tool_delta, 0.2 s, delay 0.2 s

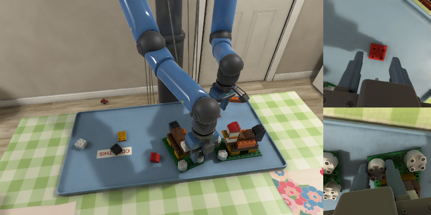R 107 633 410, 0 100 1, -91 0 -40, 30. L 210 622 628, -4 100 7, 88 0 48, 46. Base. Camera 674, -3 69 72, 100 4 0

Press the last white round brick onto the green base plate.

R500501503500500500470 L499500501500500500500 B500500500
